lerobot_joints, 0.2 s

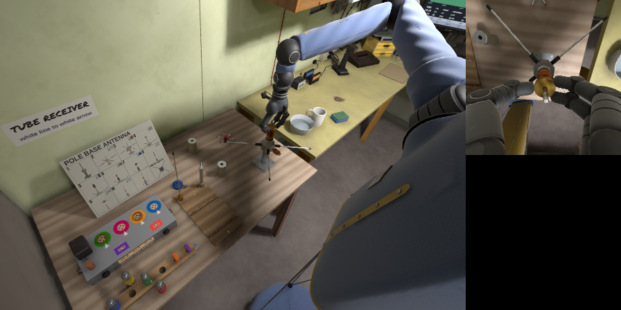R joints 109 68 -123 126 -74 -4 -112, 563 -429 1072, 1 -1 -100, -21 -98 1, 28, tips 0 -26 158, 15 25 160, -15 24 159. Torso joints 893. Base. Camera 251 412 1837, 35 -57 -74, -82 -57 6
{"j1.pos": 108.6, "j2.pos": 67.5, "j3.pos": -122.5, "j4.pos": 125.8, "j5.pos": -74.0, "j6.pos": -4.1, "j7.pos": -112.1, "grip.pos": 19, "thumb_x.pos": 0.0, "thumb_y.pos": -26.5, "thumb_z.pos": 158.2, "index_x.pos": 15.2, "index_y.pos": 25.4, "index_z.pos": 159.7, "middle_x.pos": -15.2, "middle_y.pos": 23.6, "middle_z.pos": 159.1, "t1.pos": 892.8, "forward.pos": 0.0, "left.pos": 0.0, "turn_left.pos": 0.0}

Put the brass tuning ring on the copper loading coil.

{"j1.pos": 110.7, "j2.pos": 67.4, "j3.pos": -123.8, "j4.pos": 126.2, "j5.pos": -74.1, "j6.pos": -3.1, "j7.pos": -111.6, "grip.pos": 27, "thumb_x.pos": 0.0, "thumb_y.pos": -34.0, "thumb_z.pos": 159.2, "index_x.pos": 15.2, "index_y.pos": 34.0, "index_z.pos": 161.2, "middle_x.pos": -15.2, "middle_y.pos": 33.2, "middle_z.pos": 160.6, "t1.pos": 890.2, "forward.pos": 0.0, "left.pos": 0.0, "turn_left.pos": 0.0}
